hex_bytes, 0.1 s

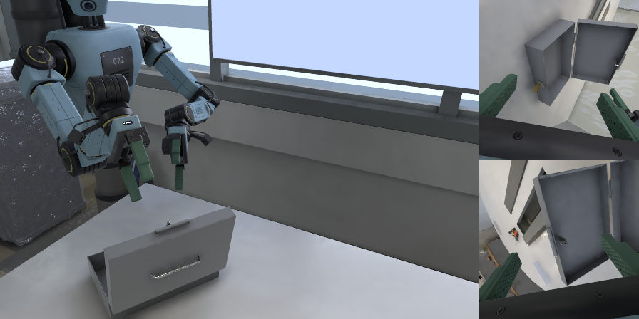R -187 378 672, 38 70 -60, -38 71 59, 110. L -164 504 963, 7 45 -89, 4 -89 -45, 110. Camera 653, 0 43 90, 100 -1 0

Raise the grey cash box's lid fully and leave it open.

80581A7C1800800800010801800800800800800000
